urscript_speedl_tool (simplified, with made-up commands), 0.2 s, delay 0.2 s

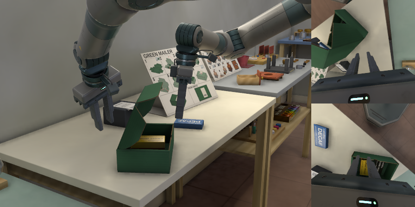R 73 369 1184, -12 99 2, -7 1 -100, 30. L -154 345 1032, 1 87 50, -70 36 -61, 30. Base. Camera 1278, 0 27 96, 100 2 0

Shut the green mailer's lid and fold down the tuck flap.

right: speedl(in_tool([-0.052, -0.153, -0.097, 0.03, -0.56, -0.74]), a=5)
right: rq_move(196)
left: speedl(in_tool([0.110, -0.034, -0.155, -0.62, -0.12, 0.11]), a=5)
left: rq_move(196)
set_base([0.000, 0.000, 0.00])
